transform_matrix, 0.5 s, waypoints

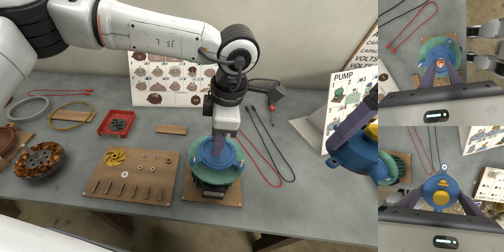R 451 -286 261, 0 0 -100, 15 -99 0, 108. L 426 18 182, 0 0 -100, -99 -14 0, 36. Base. Head 15 48. Camera 147 20 560, 65 18 -74, 26 -97 0
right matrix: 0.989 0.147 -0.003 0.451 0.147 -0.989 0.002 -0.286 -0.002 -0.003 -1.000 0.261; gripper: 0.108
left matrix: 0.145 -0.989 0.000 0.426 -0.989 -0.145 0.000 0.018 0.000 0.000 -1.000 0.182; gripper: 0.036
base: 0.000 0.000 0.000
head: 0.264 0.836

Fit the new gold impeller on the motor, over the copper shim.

right matrix: 0.989 0.147 -0.002 0.450 0.147 -0.989 0.002 -0.286 -0.002 -0.002 -1.000 0.266; gripper: 0.098
left matrix: 0.145 -0.989 -0.001 0.422 -0.989 -0.145 0.001 0.088 -0.002 0.000 -1.000 0.228; gripper: 0.093
head: 0.266 0.835
